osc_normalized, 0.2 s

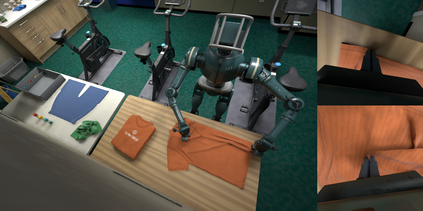R 543 -95 827, -1 0 -100, -94 -33 1, 4. L 449 430 824, 0 1 -100, 100 6 0, 3. Base. Camera 953 26 2079, -43 -32 -85, -41 90 -13

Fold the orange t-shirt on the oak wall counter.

[-0.026, 0.000, 0.050, 0.000, 0.000, 0.000, 1.00, -0.013, 0.000, 0.031, 0.000, 0.000, 0.000, 0.91, 0.000, 0.000, 0.000]
